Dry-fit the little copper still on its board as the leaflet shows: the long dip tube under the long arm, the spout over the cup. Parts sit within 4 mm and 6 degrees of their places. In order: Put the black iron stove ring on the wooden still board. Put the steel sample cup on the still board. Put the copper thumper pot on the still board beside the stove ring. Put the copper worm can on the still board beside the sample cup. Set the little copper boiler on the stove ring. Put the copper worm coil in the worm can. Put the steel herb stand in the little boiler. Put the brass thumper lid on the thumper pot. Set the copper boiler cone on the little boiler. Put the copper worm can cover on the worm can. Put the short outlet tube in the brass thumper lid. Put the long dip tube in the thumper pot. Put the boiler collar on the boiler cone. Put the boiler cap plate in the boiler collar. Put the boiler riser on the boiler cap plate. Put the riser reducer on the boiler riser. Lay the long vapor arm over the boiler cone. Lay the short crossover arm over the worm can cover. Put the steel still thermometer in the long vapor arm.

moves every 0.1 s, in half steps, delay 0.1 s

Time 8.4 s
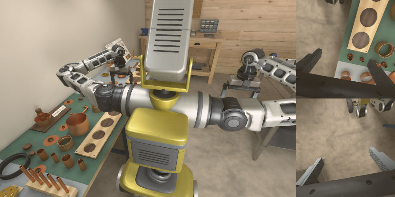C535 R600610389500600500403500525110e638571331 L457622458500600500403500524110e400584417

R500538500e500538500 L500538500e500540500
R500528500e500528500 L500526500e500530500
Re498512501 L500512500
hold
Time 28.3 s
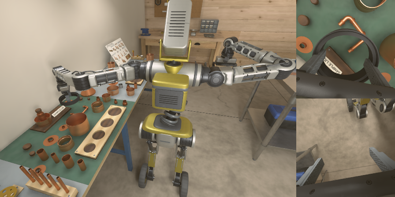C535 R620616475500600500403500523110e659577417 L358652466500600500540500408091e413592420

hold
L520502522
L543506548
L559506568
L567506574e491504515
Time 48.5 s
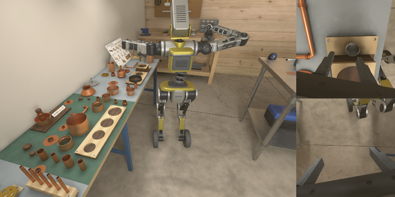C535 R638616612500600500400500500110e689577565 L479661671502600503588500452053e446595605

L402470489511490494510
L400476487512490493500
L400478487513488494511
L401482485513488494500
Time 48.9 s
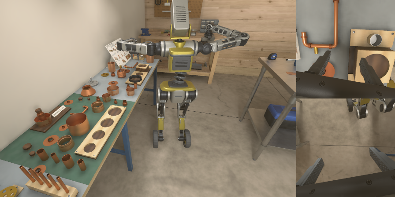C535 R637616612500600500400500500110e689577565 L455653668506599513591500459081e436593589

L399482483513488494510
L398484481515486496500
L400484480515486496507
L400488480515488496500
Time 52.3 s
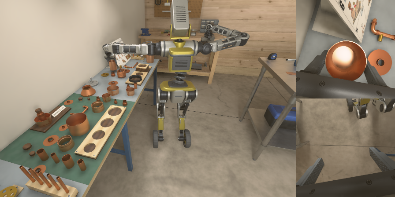C535 R637616612500600500400500500110e689577565 L401655654510591540597500476080e431594570

L592444475500520500500
L597452471502524499500
L599456467502526499500
L598462463502526499500
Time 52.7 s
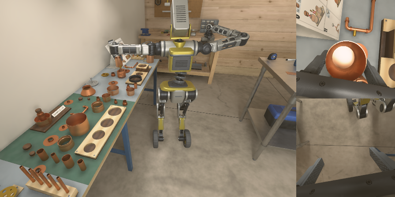C535 R637616612500600500400500500110e689577565 L422644648516591538592501460080e430592557

L597468455500528497500e503500452
L598478450499528498500e503502456
L598486450500528500500e503502459
L598498447500528500500e504502461
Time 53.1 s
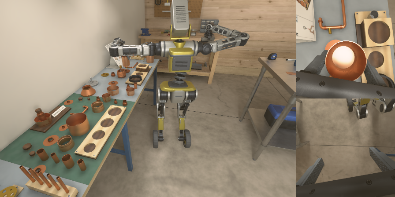C535 R637615612500600500400500500110e689577565 L443640638523591534582501442080e432592547

L596508447500528497500e507502464
L595520449500526497500e506500472
L592534452499524498500e504498479
L583548459500522500500e503498490
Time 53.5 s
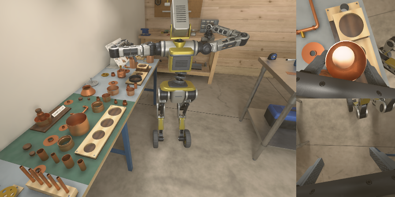C535 R637616612500600500400500500110e689577565 L461643628529591530571501429080e433592541

L569556468499518498500
L544554478499512498500
L521544488500508500500
L506524495
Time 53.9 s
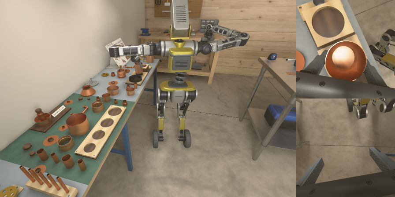C535 R637616612500600500400500500110e689577565 L474655622533591526562500421080e433591541

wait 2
L500496500
hold
L501500502
L500502503
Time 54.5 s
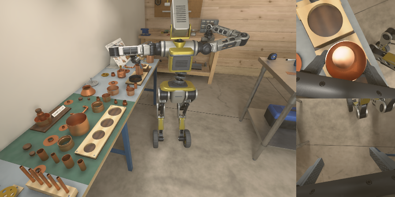C535 R637616612500600500400500500110e689577565 L474657622533591525561500421080e433591542

L498504501
L500506500
L500508500
L500506500
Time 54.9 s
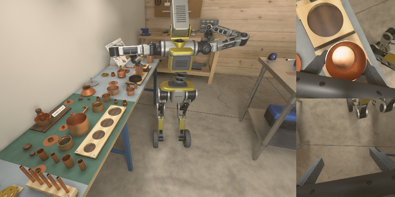C535 R637616612500600500400500500110e689577565 L474659622533591525561500421080e432591543

L500506500
L500506500
hold
hold
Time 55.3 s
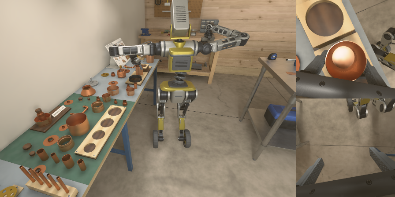C535 R637616612500600500400500500110e689577565 L474661622533591525561500421080e432591543

hold
L500500500500500500511
hold
hold
hold
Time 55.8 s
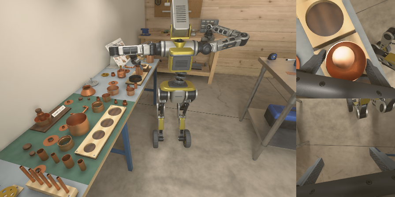C535 R637616612500600500400500500110e689577565 L474661622533591526561500421091e432591543

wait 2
L500476497
L500454500
L502450506500498500500
L505456516500496500500
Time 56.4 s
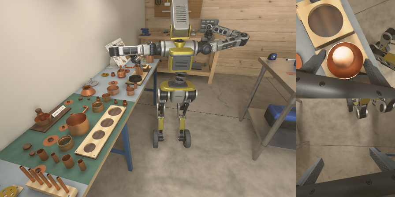C535 R637616612500600500400500500110e689577565 L474655622533591526561500421091e433591542

L514462543500490500500
L521466571502482499500
L524470588500474497500
L526474597499468498504
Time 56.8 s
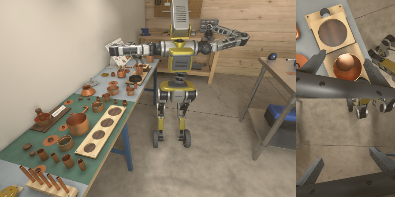C535 R637616612500600500400500500110e689577565 L478646634530591529569500428091e431592555

L526480597500466500500
L524486594501466502503
Re500500500 L523490589500464500500e517498592
L523494587502464499504e523494587
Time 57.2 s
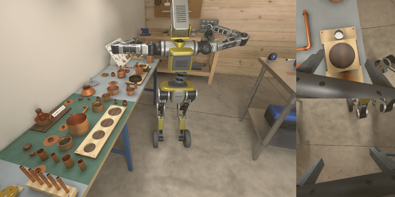C535 R637616612500600500400500500110e689577565 L482643652523591535583500445098e431593572

L521494583503464500500
L521498581500464500503
L521500581500464500500
L521502581500464500503
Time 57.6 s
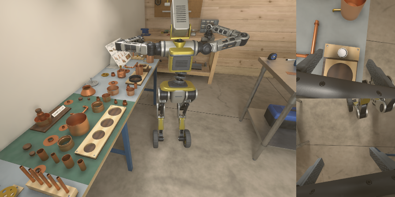C535 R637616612500600500400500500110e689577565 L488642673512591540596499473105e440592595

L520502579502464499500
L521504581503464500500
L523508584501464502500e561498574
L526512587500464500500e573496572
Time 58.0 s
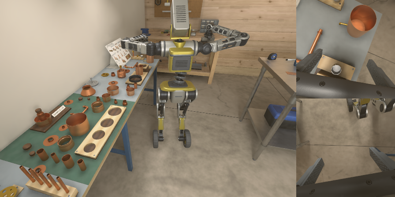C535 R637616612500600500400500500110e689577565 L492642691500591542600500500108e452592612

L528514590500466500500
L528520590501468502500
L529526584503472500500
L527528578502476499500
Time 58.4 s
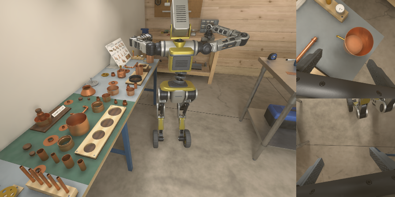C535 R637616612500600500400500500110e689577565 L499646711490591540597500525108e473594627

L520528561500482500500
L515526542501488502500
L507516522
hold
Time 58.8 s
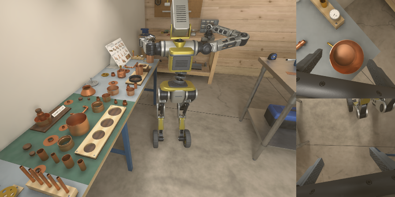C535 R638616612500600500400500500110e689577565 L503652723485591539593500537108e490597633

L498500501
hold
L498502501
L500514503
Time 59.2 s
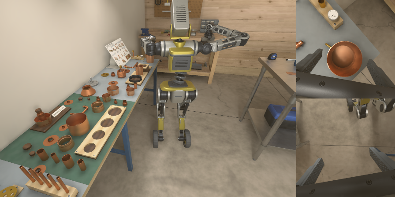C535 R637616612500600500400500500110e689577565 L503652723485591539593500537108e490597633

L502530503
L503542500
L502546499
L500536500
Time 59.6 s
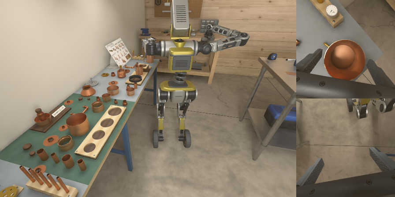C535 R637616612500600500400500500110e689577565 L503660723485591539593500537108e493601633

L500526500
L500514500
L500506500
hold
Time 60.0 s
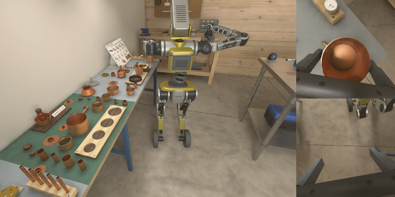C535 R637616612500600500400500500110e689577565 L503664723485591539593500537108e494603633

hold
L500500500500500500473
hold
hold
hold
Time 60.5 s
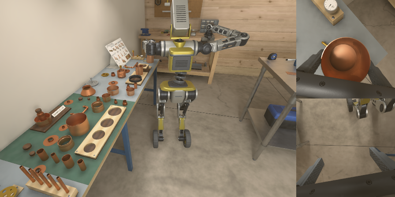C535 R637616612500600500400500500110e689577565 L503664723485591539593500537095e494603633

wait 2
L499482496500502500500
L494464489500506500500
L488448476500518500500
L485442458500528500500
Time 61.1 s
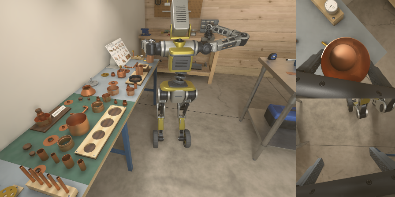C535 R637616613500600500400500500110e689577565 L502660722486591540594500533095e485600631

L481444441500540500500
L479446425502554499500
L477452413502562499500
L477460411500566500500
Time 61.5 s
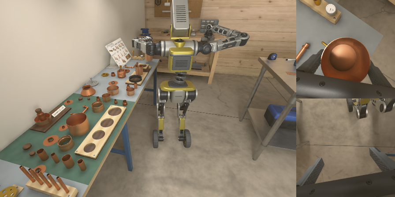C535 R637616612500600500400500500110e689577565 L499650710498591542600500505095e466596623

L479470412500568500500
L480474414500570500500
L480478411500570500500
L479480409500570500500
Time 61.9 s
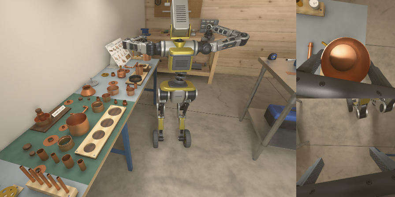C535 R637616612500600500400500500110e689577565 L494644690519591537590500456095e448595607

L478484405502568499500
L474490400502568499500
L473498399500562500500
L472506404500554500500
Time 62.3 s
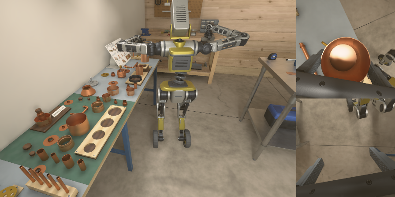C535 R637616612500600500400500500110e689577565 L488642667536591521551500414095e436595588

L476514419500544500500
L482518443500528500500
L489514468500516500500
L496504488
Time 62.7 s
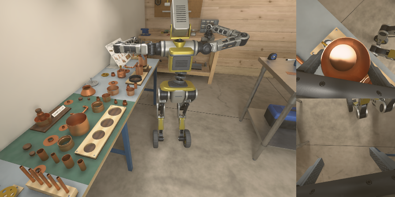C535 R637616612500600500400500500110e689577565 L484645652540591511527500404095e433595580

L498498497
hold
hold
L500498500502504499500
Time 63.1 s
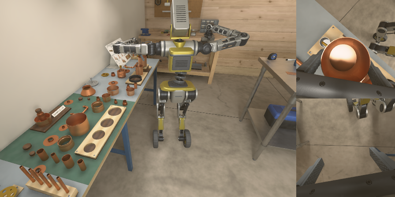C535 R637616612500600500400500500110e689577565 L483646650541591510524500403095e433595578

L498500501502510499500
L497500502500512500500
hold
L500498500
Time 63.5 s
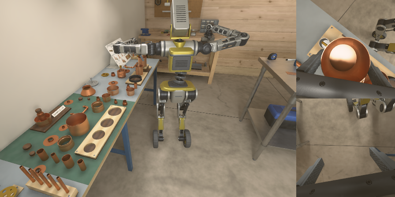C535 R637616612500600500400500500110e689577565 L483647651541591507518500402095e433595580

L499502498
L499504498
L500506500
L500506500
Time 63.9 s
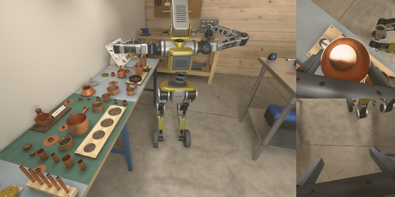C535 R637616612500600500400500500110e689577565 L483648651541591507518500402095e433595579

L500506500
L500504500
hold
hold
L502502499500500500511
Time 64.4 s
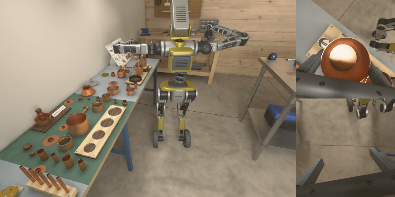C535 R637616612500600500400500500110e689577565 L482649651542591507518500402095e433596580

hold
hold
hold
hold
hold
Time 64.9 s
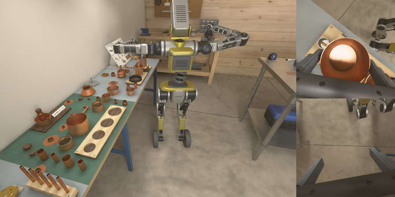C535 R637616612500600500400500500110e689577565 L483649651542591507518500402106e433596580

L499478498
L499454498
L497444500
L493446498500498500500
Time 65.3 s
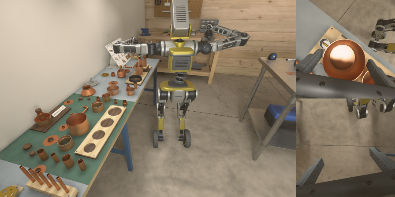C535 R637616612500600500400500500110e689577565 L482641650542591507518500402106e433594579

L491454495500496500500
L491462492500494500500
L493478495
hold
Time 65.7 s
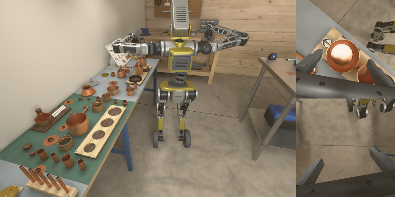C535 R637616612500600500400500500110e689577565 L481633649541591509521500402106e433593578

hold
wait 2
B499500500
B493500504
B482500510
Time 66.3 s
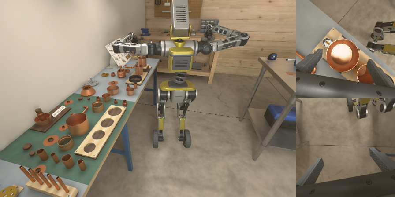C535 R637616612500600500400500500110e689577564 L480634648541591509522500402106e433593576

L500498497 B469500518
B457499524
B448498529
L500498497 B442498533
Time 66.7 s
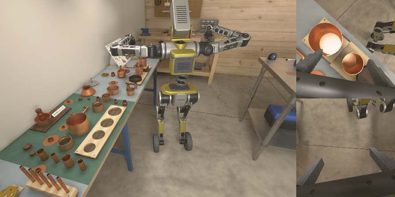C535 R633616599500600500400500493110e688577556 L474633625541591512528500404106e431593550

R500500500 B439498535
L499500498 B438498536
R500500500 B440498534
L500500500 B446499531
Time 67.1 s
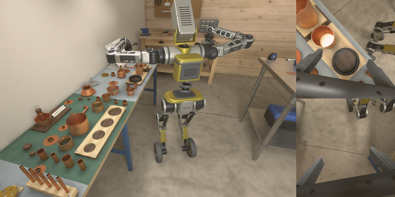C535 R628616580500600500402500482110e688577542 L467633587539591516538500408106e433593508

B454499527
B463499522
B474499515
R501500502 L501500504 B487500507
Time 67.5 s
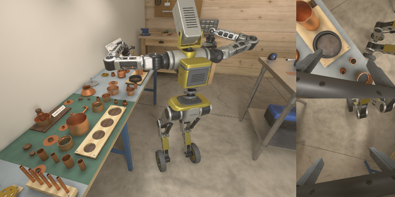C535 R627616568500600500403500476110e688577535 L465633565538591519544500410106e436593486

L501502504
hold
hold
hold
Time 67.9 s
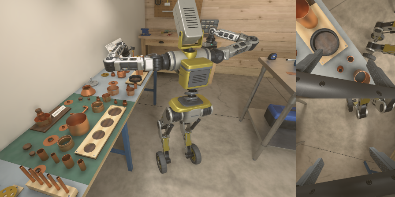C535 R627616567500600500403500475110e688577533 L465633563538591519545500411106e437593482

hold
L498500497
L484504474498496501500
L469506448500494503500
L455508428498490504500
